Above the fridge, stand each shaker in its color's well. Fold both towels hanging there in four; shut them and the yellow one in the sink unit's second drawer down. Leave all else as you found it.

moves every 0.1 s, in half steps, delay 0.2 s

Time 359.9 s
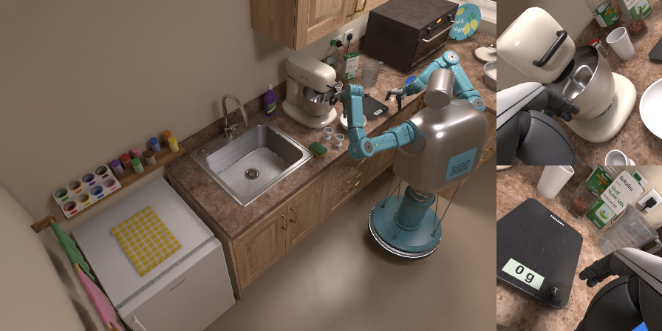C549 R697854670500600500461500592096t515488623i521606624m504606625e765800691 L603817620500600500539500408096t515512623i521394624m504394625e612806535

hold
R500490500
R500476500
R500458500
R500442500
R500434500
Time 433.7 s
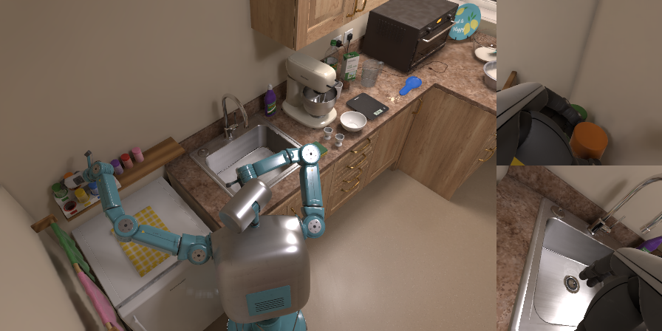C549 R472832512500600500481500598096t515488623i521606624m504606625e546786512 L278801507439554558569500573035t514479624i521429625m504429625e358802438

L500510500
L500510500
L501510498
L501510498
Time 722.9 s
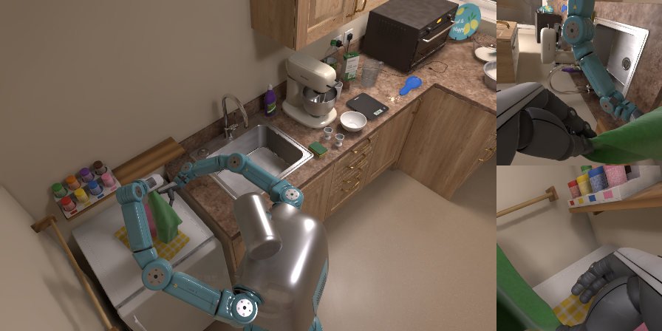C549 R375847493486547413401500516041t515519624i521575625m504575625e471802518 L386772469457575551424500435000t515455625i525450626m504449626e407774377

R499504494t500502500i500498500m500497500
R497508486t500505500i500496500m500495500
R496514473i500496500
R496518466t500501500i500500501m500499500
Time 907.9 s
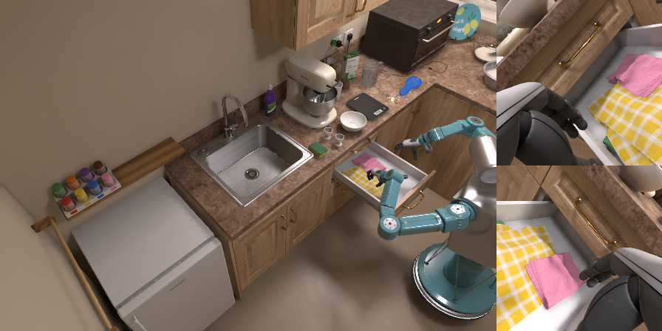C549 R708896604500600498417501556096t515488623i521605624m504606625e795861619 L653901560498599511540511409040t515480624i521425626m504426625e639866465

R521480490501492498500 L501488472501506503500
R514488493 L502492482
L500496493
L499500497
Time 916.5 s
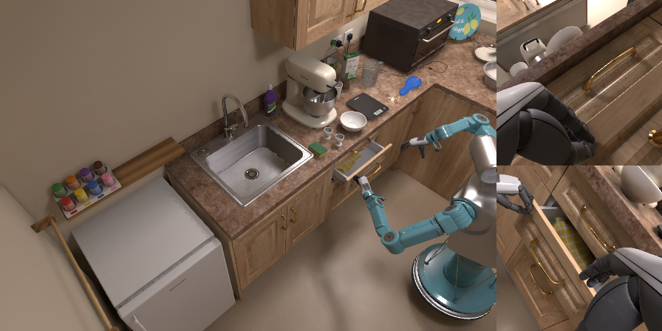C549 R714890600501600499413502550096t515488623i521605624m504606625e800857620 L636924586473556579519583448000t515459624i521449625m504453624e652900466

L478500526500494500500
L479500525500494500500
L481500521
L485500519500496500500t501496500i500503499
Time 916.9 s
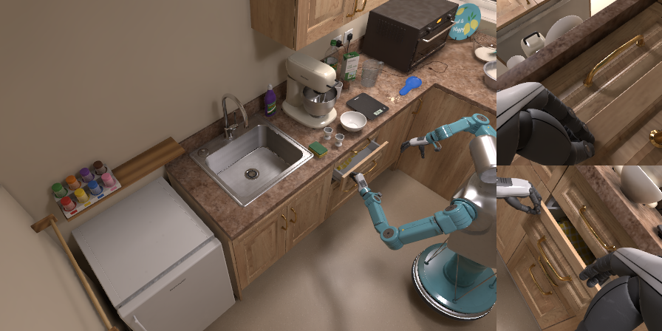C549 R714890600501600499413502550096t515488623i521605624m504606625e800857620 L631924592469555578521584449000t515459624i521449625m504453624e653901472

L490500512
hold
hold
hold
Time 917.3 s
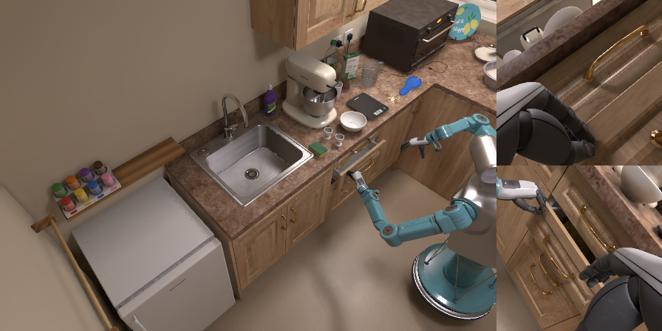C549 R714890600501600499413502550096t515488623i521605624m504606625e800857620 L629924595467555577523584450000t515459624i522449625m504453624e654902476

L498500503
L494500506
L492500509
L491500511
L492500509t500497498
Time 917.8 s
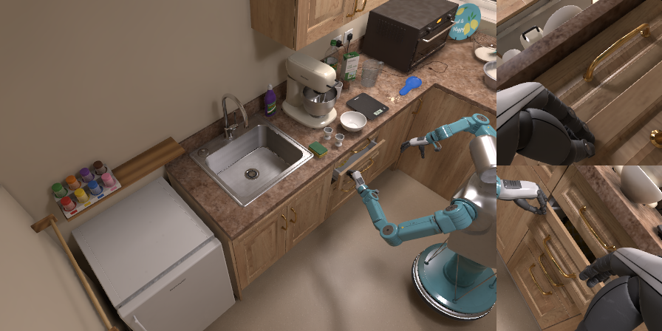C549 R714890600501600499413502550096t515488623i521605624m504606625e800857620 L628924596467555577522584450000t515459624i522449625m504453624e654902477

L492500509
L492500509e495494511
L491500511t500497499i499502499
L491500511
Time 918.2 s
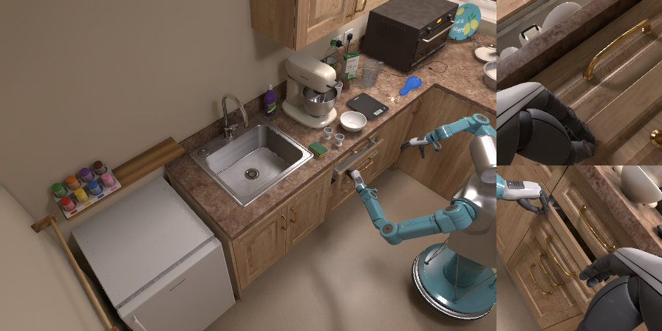C549 R714890600501600499413502550096t515488623i521605624m504606625e800857620 L627924598467555577523584450000t515459624i522449625m504453624e654902478

L492500509
L492500509
L491500511
L489500510
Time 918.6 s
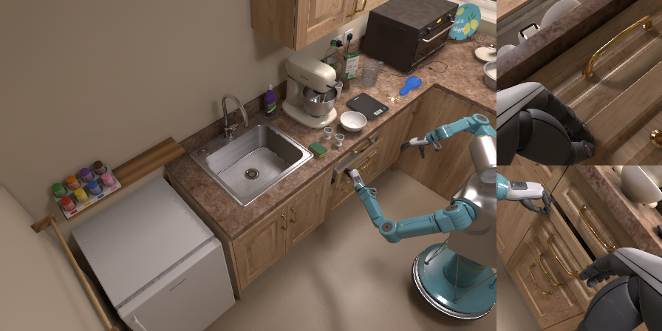C549 R714890600501600499413502550096t515488623i521605624m504606625e800857620 L625924599467555577522584450000t515459624i521449625m504453624e654901481

L491500511
L492500509
L492500509
L492500509
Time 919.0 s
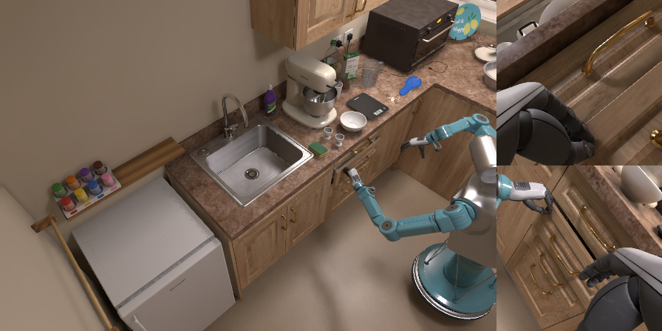C549 R714890600501600499413502550096t515488623i521605624m504606625e800857620 L624924601467555577523584450000t515459624i521449625m504453624e654901483

L491500511
L491500511
L491500511
L492500509
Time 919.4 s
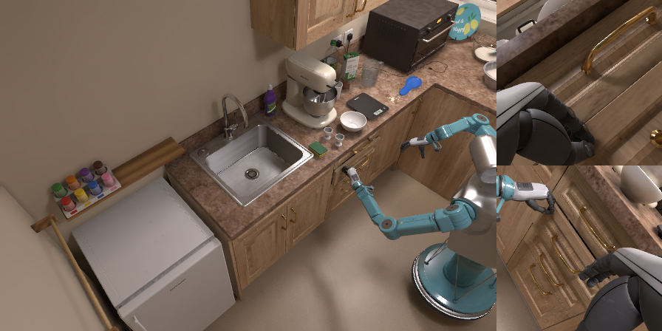C549 R714890600501600499413502550096t515488623i521605624m504606625e800857620 L622924603467555577522584450000t515459624i521449625m504453624e654901485

L492500509
L492500509
L493500507
L493500507
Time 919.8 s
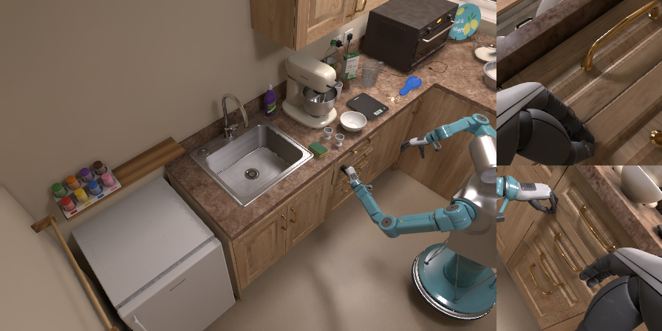C549 R714890600501600499413502550096t515488623i521605624m504606625e800857620 L621924605467555577522584450000t515459624i521449625m504451625e655900487

L493500507
L493502507
L495502508
L492502509
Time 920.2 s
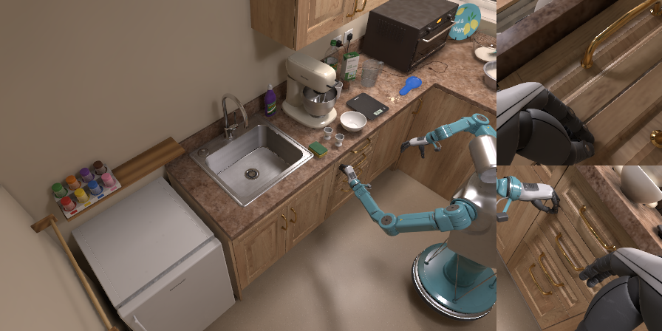C549 R714890600501600499413502550096t515488623i521605624m504606625e800857620 L619924607467555577522584450000t515459624i521449625m504451625e655900490

L500502500
hold
hold
hold
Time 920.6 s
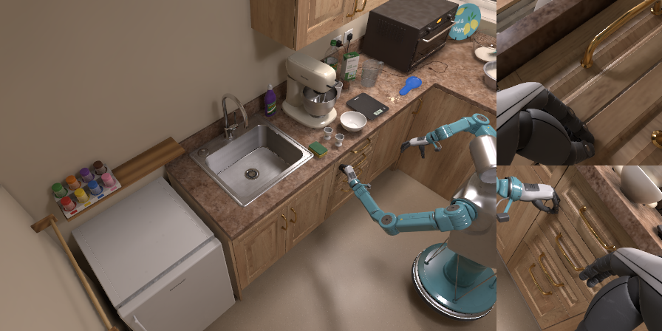C549 R714890600501600499413502550096t515488623i521605624m504606625e800857620 L619924607467555577522584450000t515459624i521449625m504452624e655899490

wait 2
L505500492
L514498478
L525498461497500501500
L533494452t501498499i500502500
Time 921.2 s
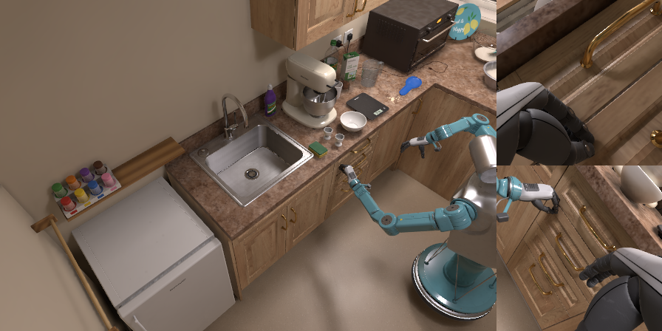C549 R714890600501600499413502550096t515488623i521605624m504606625e800857620 L619924606467555577522584450000t515459624i521449625m504451625e655900489

L536494447498502499500t500508501i501491502m500489502
L536494447498502499500t500528502i501476503m499473503
L536496447t500539501i500460500m500464501
L536496447497502501500t500532500i499470499m500467499e488482445
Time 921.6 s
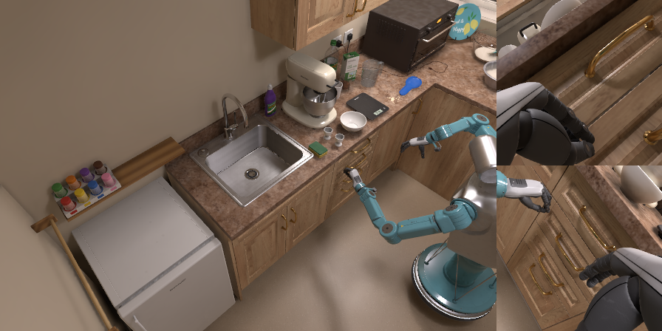C549 R714890600501600499413502550096t515488623i521605624m504606625e800857620 L626923597467556576522583449000t515460624i521447626m504448625e654901477

L533492445496504500500i499480497
L529486445495504497500
L524484444495506497500m500497499
L521480445494508498500t501501499
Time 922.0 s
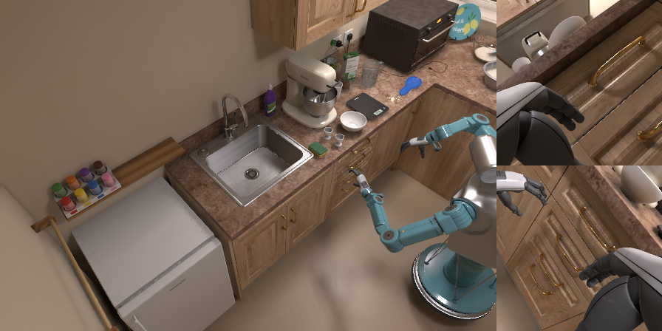C549 R714890600501600499413502550096t515488623i521605624m504606625e800857620 L633922585468558575522582447074t515498625i521410626m504409626e651898465

L520478444492508497500
L521478442491508496500
L518480443492508497500
L518480443492508497500
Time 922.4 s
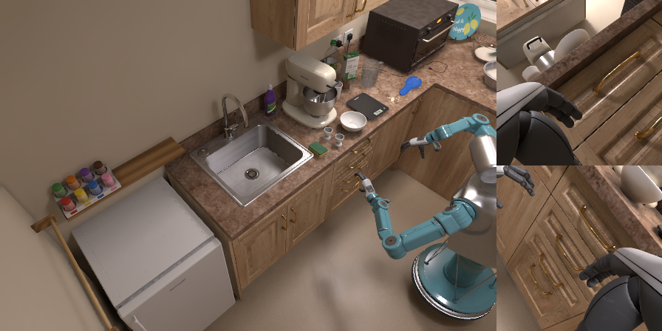C549 R714890600501600499413502550096t515488623i521605624m504606625e800857620 L638918573473562574521579442080t515500624i521406625m504406625e648890453

L520478444492508497500
L520478444492508497500
L516480449492508497500
L514484457494506498500
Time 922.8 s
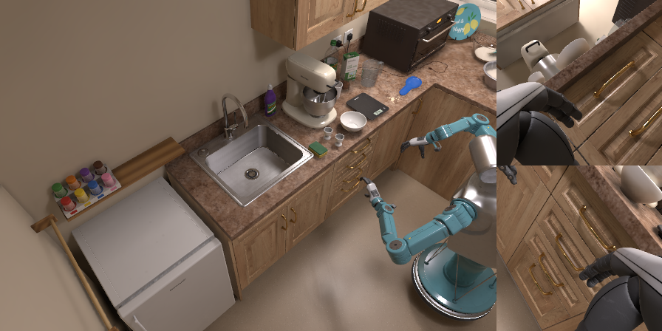C549 R714890600501600499413502550096t515488623i521605624m504606625e800857620 L642914560478567571519574436080t515501624i521406625m504406625e648879441

L511488469497504498500
L507492481497502498500
L504496491498502499500
hold
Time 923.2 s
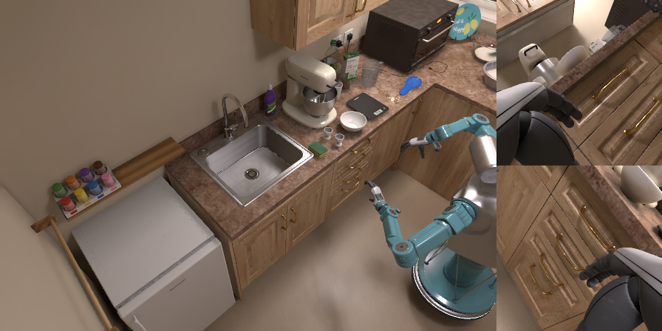C549 R714890600501600499413502550096t515488623i521605624m504606625e800857620 L646910550482570569517571432080t515501624i521405625m504406625e649869433

hold
hold
hold
hold
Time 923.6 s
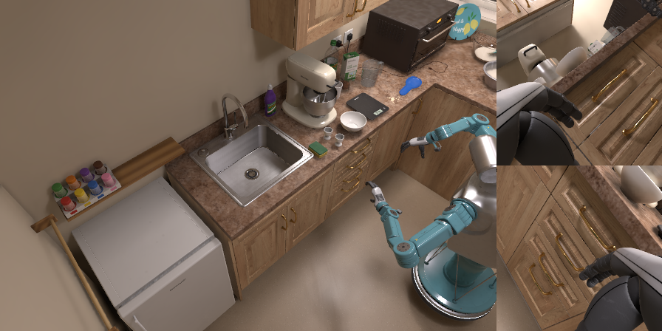C549 R714890600501600499413502550096t515488623i521605624m504606625e800857620 L646910549483571569517571431080t515501624i521405625m504406625e649868432

hold
hold
hold
hold
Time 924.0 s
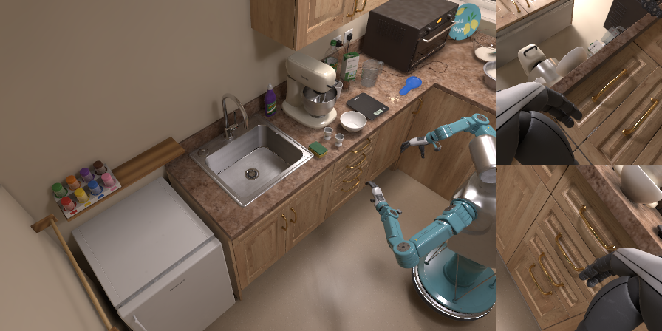C549 R714890600501600499413502550096t515488623i521605624m504606625e800857620 L646910549483571569517571431080t515501624i521405625m504406625e649868432

hold
hold
hold
hold
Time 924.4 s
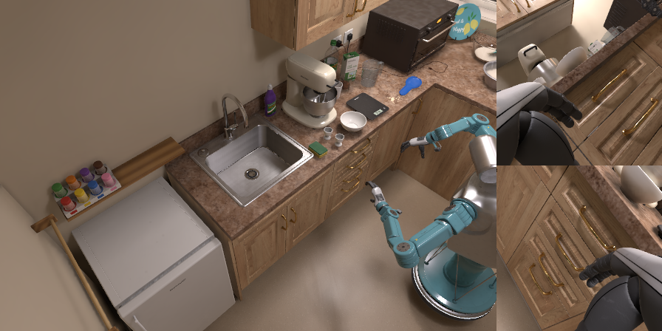C549 R714890600501600499413502550096t515488623i521605624m504606625e800857620 L646910549483571569517571431080t515501624i521406625m504406625e649868432

done
